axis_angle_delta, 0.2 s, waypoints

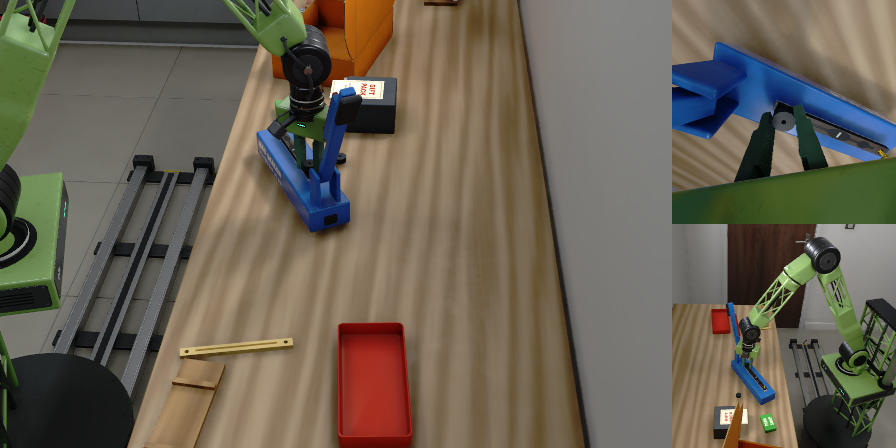R 688 -44 76, 0 -1 -100, -79 62 -1, 25. Base. Camera 502 -1469 1088, 13 77 -62, 98 -17 -2

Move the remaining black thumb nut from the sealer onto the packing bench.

position: 0.0 0.0 0.0; rotation: 0.00 0.00 1.00 5.3; gripper: 1.5
base: 0.0 0.0 0.0
